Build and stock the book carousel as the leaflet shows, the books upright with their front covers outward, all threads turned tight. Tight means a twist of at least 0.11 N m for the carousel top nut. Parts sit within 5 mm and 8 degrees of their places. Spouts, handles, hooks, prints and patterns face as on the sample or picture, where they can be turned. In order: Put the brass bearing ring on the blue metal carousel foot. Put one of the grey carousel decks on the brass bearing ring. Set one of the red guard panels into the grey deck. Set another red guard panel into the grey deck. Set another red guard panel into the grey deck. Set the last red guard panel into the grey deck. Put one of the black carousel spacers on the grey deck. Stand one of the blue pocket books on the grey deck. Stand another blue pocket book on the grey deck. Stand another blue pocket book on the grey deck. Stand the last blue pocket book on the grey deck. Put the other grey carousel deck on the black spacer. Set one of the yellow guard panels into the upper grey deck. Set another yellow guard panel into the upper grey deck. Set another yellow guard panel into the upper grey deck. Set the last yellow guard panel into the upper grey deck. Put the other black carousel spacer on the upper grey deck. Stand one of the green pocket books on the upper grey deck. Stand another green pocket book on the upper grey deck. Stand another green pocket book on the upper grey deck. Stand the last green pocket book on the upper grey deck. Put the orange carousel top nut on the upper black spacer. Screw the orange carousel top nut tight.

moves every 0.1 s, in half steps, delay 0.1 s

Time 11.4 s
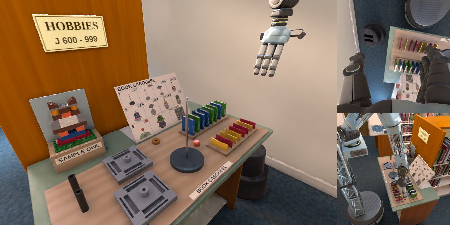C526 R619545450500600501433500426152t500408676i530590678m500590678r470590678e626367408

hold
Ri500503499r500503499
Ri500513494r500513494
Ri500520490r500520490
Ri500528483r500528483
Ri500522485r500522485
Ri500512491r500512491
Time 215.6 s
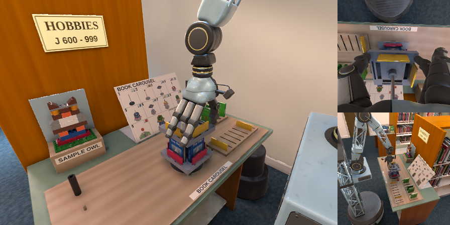C526 R525575374499600499423499436120t500424676i530610669m500568678r470617663e576408340

R503454501499504498500t500507500m500499500
R515430505499520498500t500510500i500508493m500495500
R527418508497540499500t500512500m500492500
R540422514497562499500t500510500m500496500
R547434520497576497500m500495500
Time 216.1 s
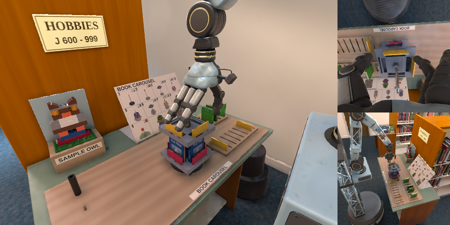C526 R527563375500600499415499447109t500432676i530624657m500564678r470622660e585405328

R549450525497582497500t500495500m500498500
R551462529497582499500t500500501i500497503m500489500r500501499
R550474533497584499500t500498500i500500499m500498500r500503497
R548484539497584499500t500504500
R544496545497582499500t500504499i500501499m500498500r500503497
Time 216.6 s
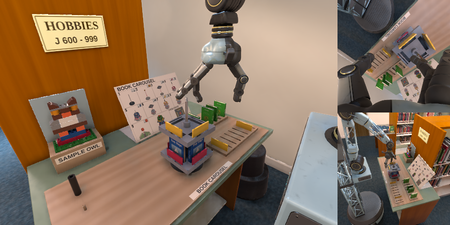C526 R540550382498600497401499516098t500435677i530624658m500556678r470621660e595403316

R544504545499582498500i500505496m500501500r500505496
R545512546499582498500i500505496m500501500
R545520546502582499500t500501500i500502498r500503497
R543526547502582499500
R542532545501580497500i500501499
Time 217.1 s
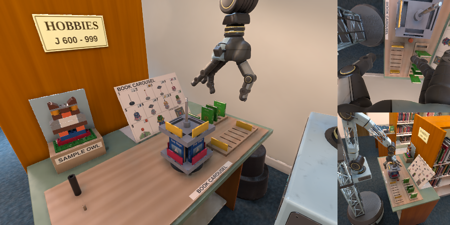C526 R552551394496600497439500579096t500439676i530625657m500558678r470625657e595403321

R543536547501582497500
R542540545501582497500
R543542543501582497500
R542544543501582497500i500502498
R542546543501582497500
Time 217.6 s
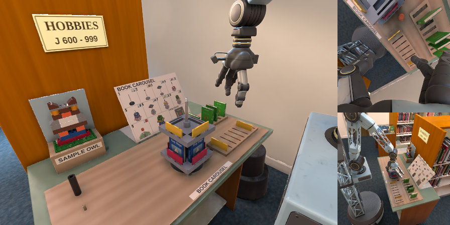C526 R563561406496600500508501600096t500439676i530624658m500558678r470625657e592405333

R542546543501582497500
R541548542501582497500
R540548544501582497500
R541548546501582497500
R542546543499582498500
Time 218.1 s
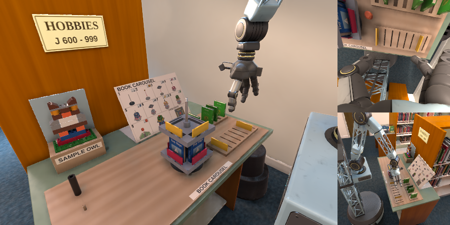C526 R574573417498600501574501568096t500439676i530623659m500558678r470625657e587409350

R542546543499582498500
R540546544499582498500
R540544544499582498500
R540542544500582500500
R541542542500582500500
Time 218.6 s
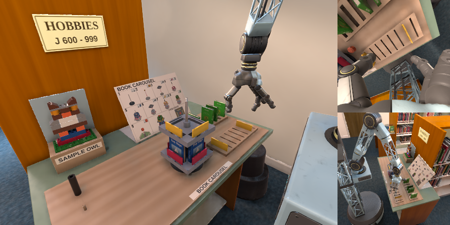C526 R585585428500600500600500500096t500439676i530623659m500558678r470625657e580417367

R540544540499580498500
R536550541499578498500
R533556538500574500500
R524556527500554500500
R514548514502530499500
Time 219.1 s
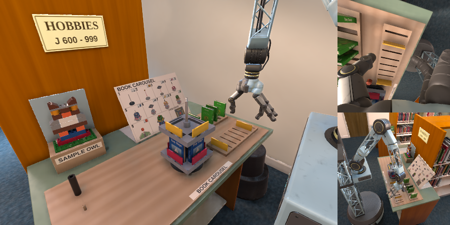C526 R595598439500600499575500434096t500439676i530623659m500558678r470625657e575428384

R504528505502512499500
R503510501
R500500500
hold
hold
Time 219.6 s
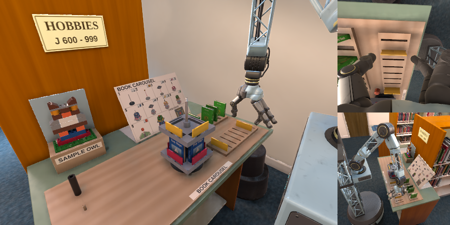C526 R597604441500600500565500424096t500439676i530623659m500558678r470625657e574433391

hold
R499510498500498500500e508504508
R498522496500496500500e511510515
R499528498e508514520
R499526498t500502500i500502498m500499500e506514519
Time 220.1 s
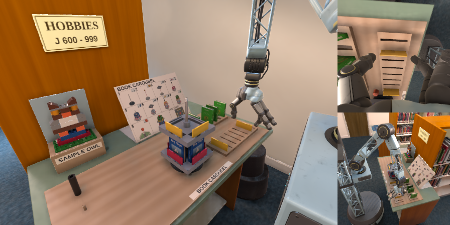C526 R597607440500600500566500425096t500439676i530623659m500558678r470625657e575434392

R499524498t500505500m500495500e506514519
R500522500t500509500m500492500e507514517
R501514502t500511500m500489500e505508511
Rt500509500m500495500e502502504
Rt500499500m500499500
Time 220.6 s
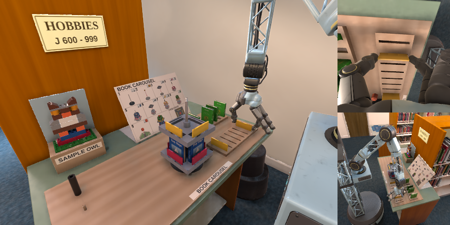C526 R597612440500600500566500425081t500447676i530622659m500551678r470625657e577437396

Rt500503500i500501499m500491499r500498502
Rt500509499i500497502m500481498r500493506
Rt500515498i500493505m500475496
R500496500i500492506m500478496r500492506
R500480500t500517498i500495504m500476496r500492506
R497458497i500498501r500492506
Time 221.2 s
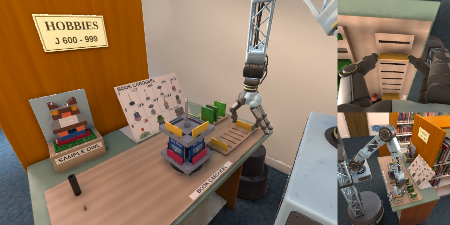C526 R597612440500600500566500425078t500447676i530611668m500549678r470618663e577437396

R487440490r500492505
R475430482i500499500r500492505
R448434467i500495503r500492505
R425444453499500498500i500493504r500492505
R413450445i500493504r500492504
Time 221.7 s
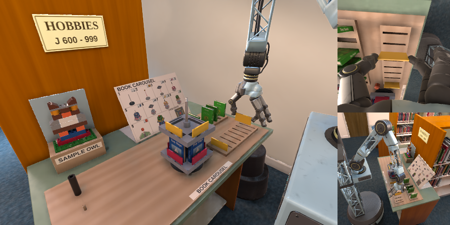C526 R591598437499600500566501425078t500447676i530608670m500549678r470606671e572427383

R411452446e468462416
R415450446i500496502r500496502e484462418
R418450447i500496502r500496502e488466418
R416450448
R416452448
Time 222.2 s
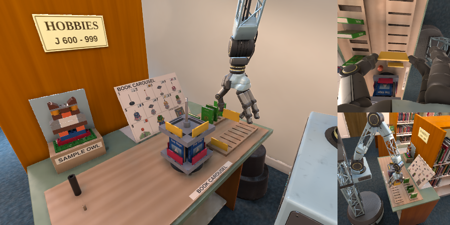C526 R569585423500600501566500425078t500447676i530600674m500549678r470597675e564417360

R416454448
R418456447i500498501
R415456446
R413454445
R415450446497500499500
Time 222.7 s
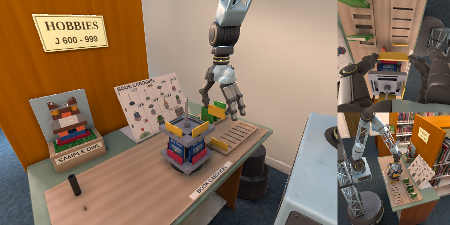C526 R547573410500600501566501425078t500448676i530597676m500549678r470595676e564411341

R416448448
R431472459
R454506473
R478522488
hold
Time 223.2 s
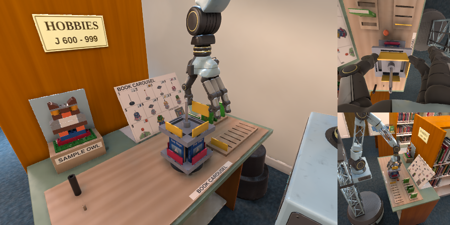C526 R528565398500600500566500425078t500448676i530597676m500549678r470595677e565409330

hold
R502498499
hold
R500500500
hold
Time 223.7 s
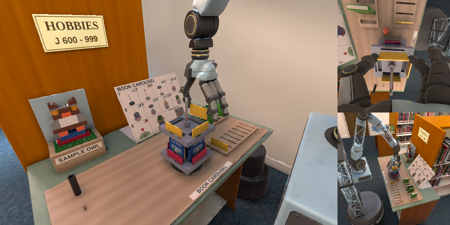C526 R527566397500600500566500425078t500448676i530597676m500549678r470595677e564409331

R501504502
R499508503500502500500
R500510504
R500510504
R502510504
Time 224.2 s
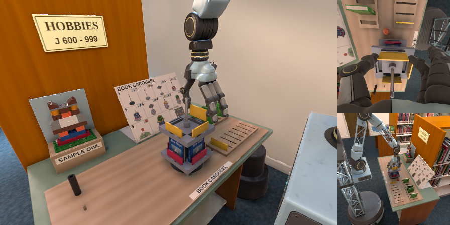C526 R527568398500600500565500424078t500448676i530597676m500549678r470595677e562410332

R501512502502500499500
R500512500
R499512498
R500510500
R500510500
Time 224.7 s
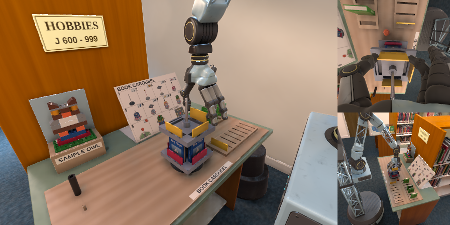C526 R527571398500600500565500424078t500448676i530597676m500549678r470595677e560411333

R500512500
R500512500
R501512502
R501510502
R500508500
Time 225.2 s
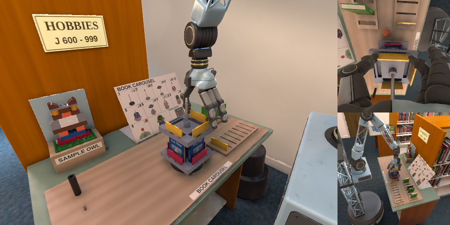C526 R527574398501600500565500424078t500448676i530597676m500549678r470595677e557412335

hold
hold
Rt500514499m500478497
R500498500t500506499m500490499
Rt500499500m500500501
Rm500501500
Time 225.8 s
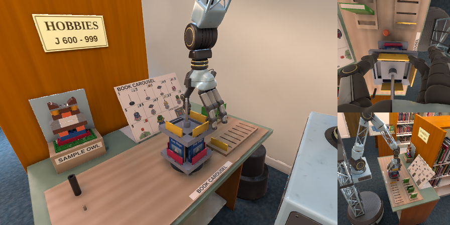C526 R527574398500600500565500424079t500447676i530597676m500549678r470595677e557412335

hold
Rt500499500m500500499
Rt500498501m500501500
Rt500491501i500505497m500506500r500505497
Rt500481501i500516491m500514500r500517491
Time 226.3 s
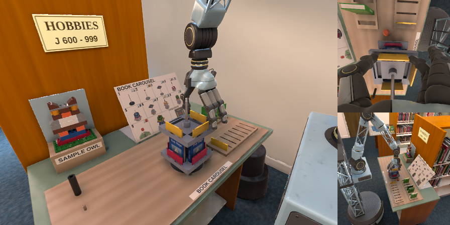C526 R527574398500600500565500424083t500445676i530597676m500551678r470595677e557412335

Rt500481500i500520487m500516500r500523486
Ri500519487
Rt500493499i500513490r500513490
R500484500i500509493r500509493
R501464502t500504499i500506495m500499500r500507494
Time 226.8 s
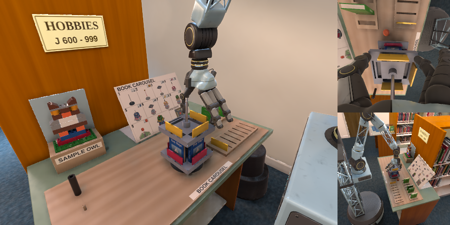C526 R527574398500600500565500424120t500425677i530619662m500568678r470618663e557412335

R516470508500502500500t500507499i500503497m500496500
R538500519t500510500i500501499m500495500
R557540522t500511500m500495500
R565570516501498502500m500495500
R566588508501498502500m500495500
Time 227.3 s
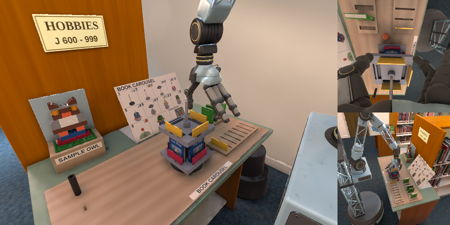C526 R534573401500600500565500424107t500434676i530625657m500564678r470621660e560411336

R561594505t500497500i500499501m500495500r500503497e458536576
R559594506t500495500i500499500m500499500r500504497e450544579
R556592505t500499500i500499500m500499500e457548585
R543580504501500502500t500504500i500501499e475544582
R523562503t500507500i500499501m500491500r500500499e493536572
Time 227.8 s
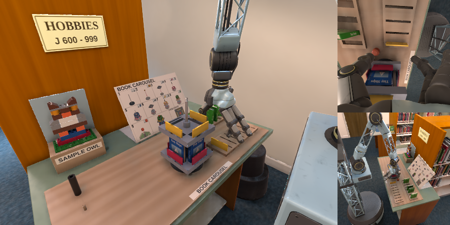C526 R550596403500600500565500424102t500434676i530623658m500559678r470623659e549421356

R508536499t500502500i500501500m500499500r500500499e501520545
R501514497t500501500m500501500r500501499e503508518
Re503500503
Rt500501500
R501500502
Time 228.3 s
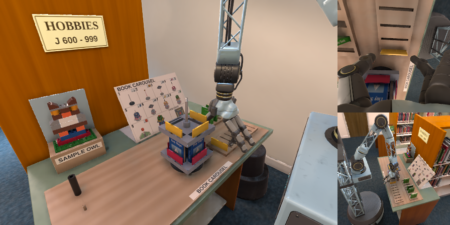C526 R553605403500600500565500424096t500438676i530625657m500557678r470625657e549426366

R503510501500498500500m500501500
R505522502m500499500
R505530502t500504500m500496500
R503530501t500507500m500492500
R500520500t500510500m500490500
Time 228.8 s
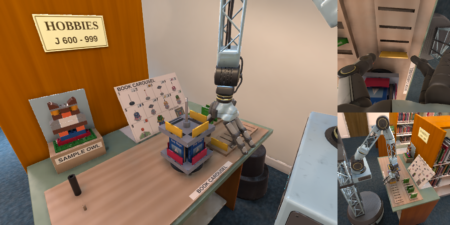C526 R554608404500600500566500425095t500439676i530625657m500558678r470625657e550428371

Rt500510500m500495500
Rt500508500m500495500
Rt500501500i500499501m500493500r500499501
Rt500506499i500496503m500483498r500494505
Rt500512498i500492507m500475496r500493506
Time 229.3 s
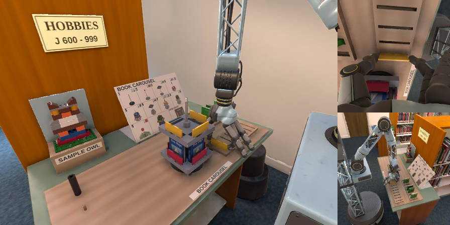C526 R554612404500600500566500425081t500447676i530625657m500551678r470625657e550430374

Rt500514498i500492506r500492506
R500486500t500517498i500492506m500476496r500492506
R500466500i500492506r500492506
R496442500499494498500i500492505r500492505e493466430
R491428504499488498500i500492505r500492505e503458417
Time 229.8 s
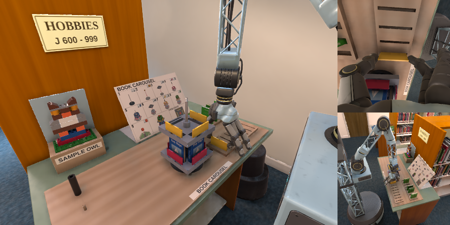C526 R554609404500600500566500425078t500447676i530614666m500548678r470614666e550428371

R479420513501474497500i500492505r500492505e506458413
R465418519503456497500i500492505r500492505
R452414526503444497500i500492504r500492505
R448410530503438497500r500491504
R444406532506434498500
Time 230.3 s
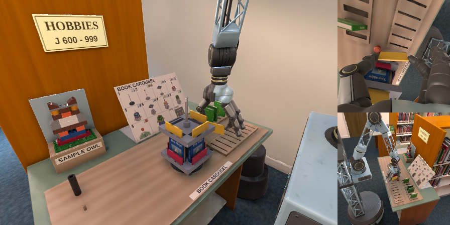C526 R547588407501600502585500447078t500447676i530601674m500548678r470602673e552418350

R439408530506434498500i500496502r500495502
R429416523504432498500
R415428513502428499500
R404446498500428500500
R397466480496428502500
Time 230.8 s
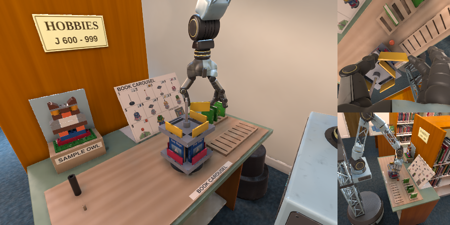C526 R529566414500600506600499504078t500447676i530595676m500548678r470594676e561411338

R400484461494430500500
R411494446493434499500
R431506442495446498500
R457526459496466500500
R481532480497484499500
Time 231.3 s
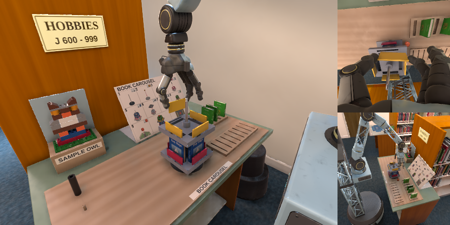C526 R506562403500600502580499560078t500447676i530595676m500548678r470594676e558412336

R496522495498494501500
hold
hold
hold
hold
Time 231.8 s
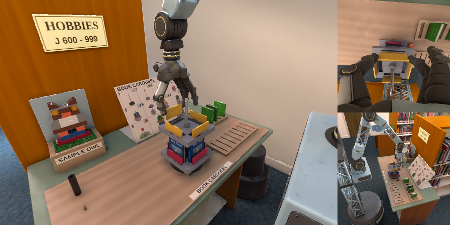C526 R503566401500600500575500566078t500447676i530595676m500548678r470594676e555414338

hold
R500500500
R499506498
R499510498
R500512500
R500510500
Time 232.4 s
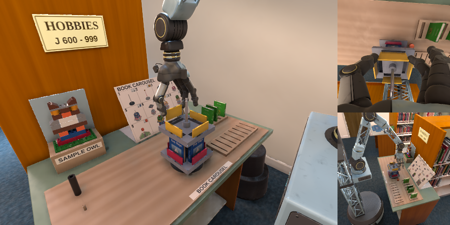C526 R503568400500600500575500566078t500447676i530595676m500548678r470594676e554414338

R500510500
R500510500
R500512500
R500512500
R500512500
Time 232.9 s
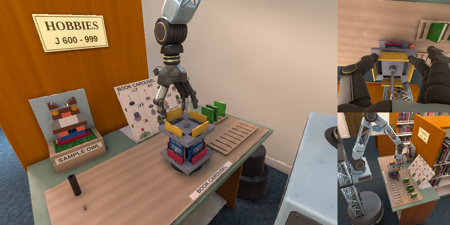C526 R503570401500600500575500566078t500447676i530595676m500548678r470594676e552415340

R500510500
R500510500
R500510500
R500512500
R500510500
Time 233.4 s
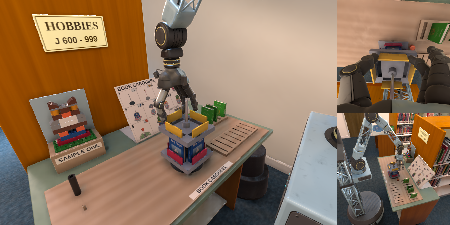C526 R503573401500600500575500566078t500447676i530595676m500548678r470594676e550416341

hold
R500502500500502500500
hold
hold
R500500500
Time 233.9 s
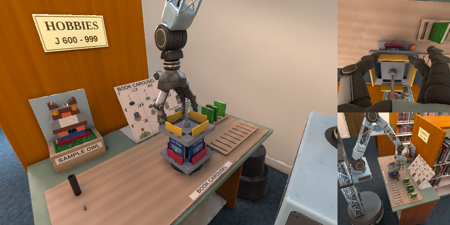C526 R503575401500600500576500565078t500447676i530595676m500548678r470594676e549416341

Rt500509500m500486499
R500500500t500501500m500499500
Rt500499500m500501500
hold
R500500500t500499500m500501500
Rt500499500
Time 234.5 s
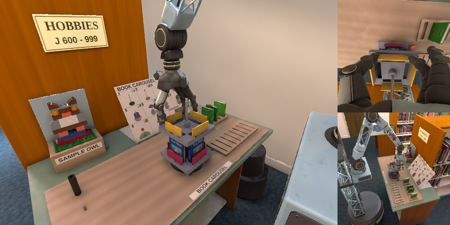C526 R503574401500600500576500565082t500446676i530595676m500551678r470594676e549416341

Rt500495501m500504500
Rt500483501i500515492m500512500r500514493
Rt500479500i500520488m500516500r500517491
Ri500521487m500514500r500517490
Ri500516489r500516489
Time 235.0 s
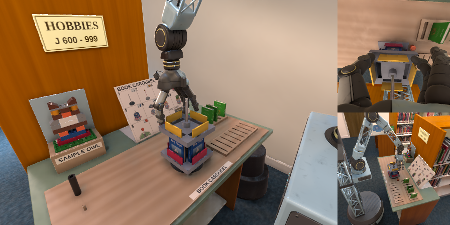C526 R503574401500600500576500565105t500433677i530606671m500561678r470604671e549416341

Rt500497499i500511491m500503500r500514490
Ri500507494r500511492
Rt500502500
Rt500502500r500502498
Rt500502500
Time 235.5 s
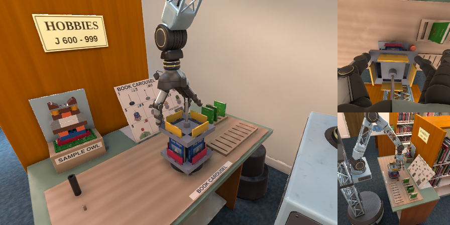C526 R503574401500600500576500565120t500425676i530624658m500568678r470623658e549416341

Rt500502500r500502498
R500488500t500503500r500503497
R500466500t500503500
R484450493499502498500t500503500m500497500r500502498
R458448483499504498500t500506500m500493500
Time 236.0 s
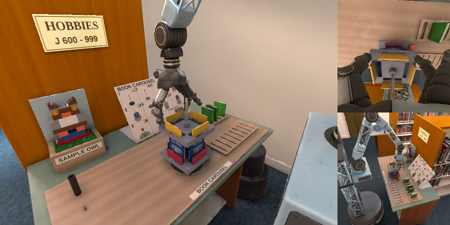C526 R503572401500600500576500565117t500428676i530624657m500568678r470622659e551415340

R426466472498508496500t500509500m500490500
R407490463496512495500t500511500m500489500r500503497
R398510457494516496500m500489500
R397516454495518498500t500507500m500488500
R400516450495522498500t500506500m500488500
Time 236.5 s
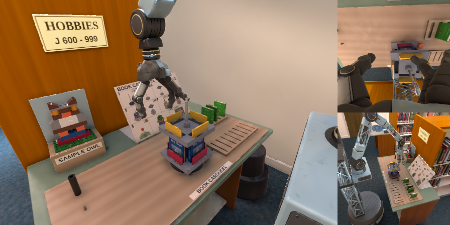C526 R485565393503600498581499558095t500438676i530624657m500556678r470621660e545417335

R403518447495524498500t500507500m500488500
R403524447493526499500t500508500m500488500
R404528446493528499500t500509500m500488500
R408532445496528500500t500509500m500488500
R410538444496530500500t500510500m500495500
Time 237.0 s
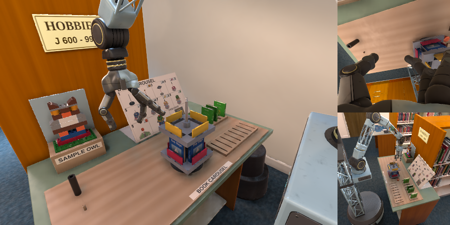C526 R462570381505600492591499541071t500446676i530624657m500540678r470621661e528427332

R412540443494530500500t500511500m500495500
R413542445494530500500t500512500m500497500
R414542444496528502500t500512500
R411538441496528502500t500502499m500495499
R412538443494528502500t500506498i500495504m500489497r500501499
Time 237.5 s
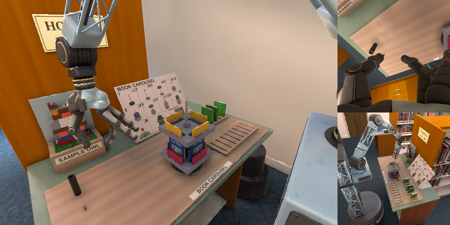C526 R439580366503599487599499515046t500461676i530624657m500530678r470621661e512439327

R418544447494526502500t500503500i500500499m500501500r500504496
R436548459496520502500t500502500i500501499m500499500r500504496
R462550475499512503500t500507499i500498502m500494498r500502498
R483538490t500502501i500502499m500503501r500503497
R496518500499502503500r500503497
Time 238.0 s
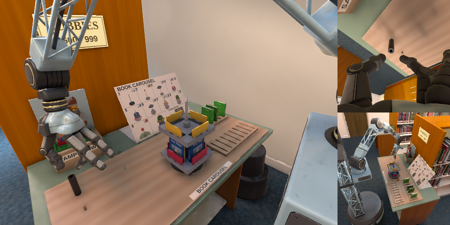C526 R418593352500599483600499493034t500467675i530624658m500525677r470619662e500452322

Rt500499501r500506494
hold
R503500501
hold
Rr500506495
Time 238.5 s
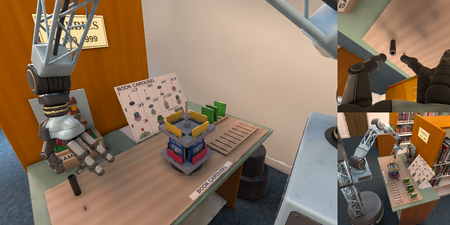C526 R417595352499598483600500492037t500468676i530625657m500529678r470619662e499453323

hold
Rr500503497
Rr500503498
hold
hold
